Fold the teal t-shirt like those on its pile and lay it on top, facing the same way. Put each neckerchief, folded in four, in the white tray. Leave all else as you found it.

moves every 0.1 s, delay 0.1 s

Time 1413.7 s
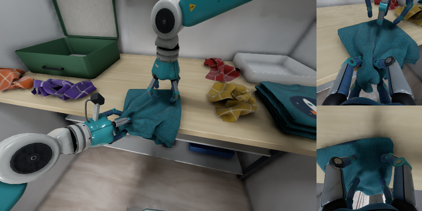C542 R506557333497599511558510419074t500457623i543500623m500544623r457500623e564475292 L475569309551547572577437486008t500513620i512500621m500491624r492500624e426545202 E505542

R503483481514498498500i510500500
R504485476515498498500t500496500
R504488472516497498500e505477500
R504490469516497498500e499480499
R505493467516497498500 Le504500499
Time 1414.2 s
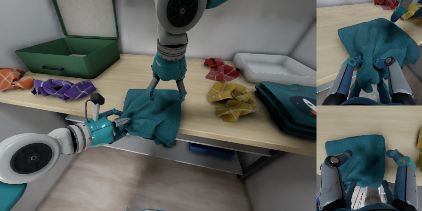C542 R508548322499593536562529427099t500443623i556500623m500556623r444500623e570461292 L475569309551547572577437486008t500513620i512500621m500491624r492500624e426545202 E505542

R504495466515497498500
R502498465515497498500
R501504464516498498500
R500509461516498498500
R499514459516497497500
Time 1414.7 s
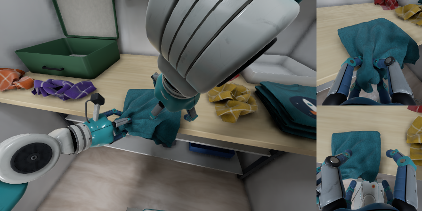C542 R509547304500578562567546442100t500443623i556500623m500556623r443500623e563460292 L475569309551547572577437486008t500513620i512500621m500491624r492500624e427545202 E505542

R499518464516497497500e457531491
R499521472515497498500e462536487
R499527484512498499500e479542488
R500533493508499499500e495546489
R500533498505500500500e503542490
